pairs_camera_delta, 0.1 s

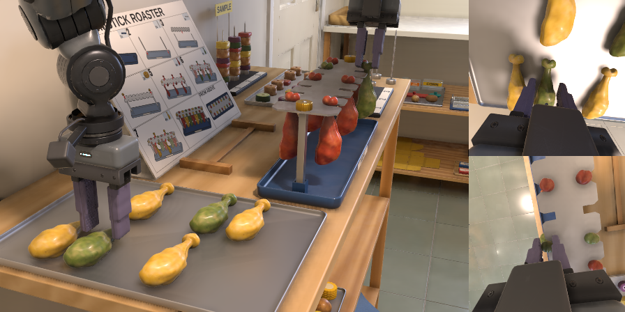R 261 -186 1098, -12 99 4, -93 -13 34, 21. L -174 90 752, 0 93 36, 91 15 -38, 40. Base. Camera 397, 0 -93 -36

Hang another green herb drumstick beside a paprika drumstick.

R: position x=-11 y=-1 z=+5 grip=-5 | L: position x=+0 y=+10 z=+4 rotation rx=+0.1 ry=+0.2 rz=+0.1 | base forward=+0 left=+0 turn_left=+0.0
